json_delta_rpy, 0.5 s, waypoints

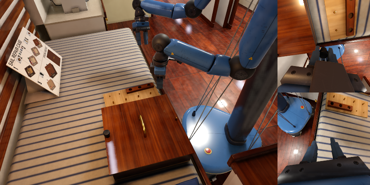R 532 -221 879, -12 52 -85, 76 60 26, 40. L 416 130 859, 1 -1 -100, -1 -100 1, 26. Base. Camera 402 825 1484, 12 -70 -70, -99 -11 -7

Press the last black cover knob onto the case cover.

{"right": {"position": {"x": 0.1, "y": 0.1, "z": -0.1}}, "left": {"position": {"x": -73.3, "y": 169.0, "z": 17.8}, "rotation": {"roll": 0.2, "pitch": 0.1, "yaw": 0.0}, "grip": 0.24}, "base": {"forward": -0.1, "left": 0.0, "turn_left": 0.0}}
